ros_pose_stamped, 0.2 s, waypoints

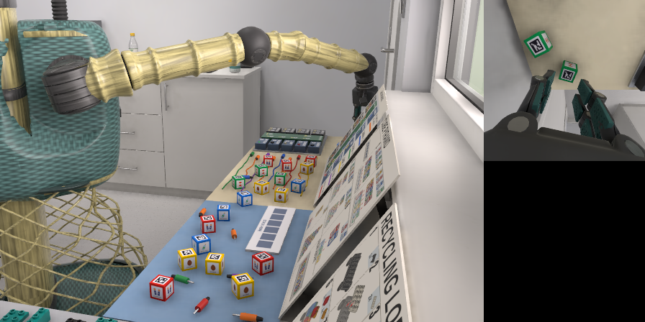R 1090 -43 768, 21 16 -96, -61 79 0, 44. Base. Camera 111 -1584 1168, 29 91 -29, 95 -30 0
pose: {position: {x: 1.0904, y: -0.0433, z: 0.7679}, orientation: {x: -0.322, y: 0.938, z: 0.043, w: 0.125}}
gripper: {position: 0.0440}
base: {forward: 0.0000, left: 0.0000, turn_left: 0.000}

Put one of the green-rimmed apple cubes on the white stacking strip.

pose: {position: {x: 1.0911, y: -0.0427, z: 0.7615}, orientation: {x: -0.321, y: 0.938, z: 0.043, w: 0.126}}
base: {forward: 0.0001, left: 0.0000, turn_left: 0.000}
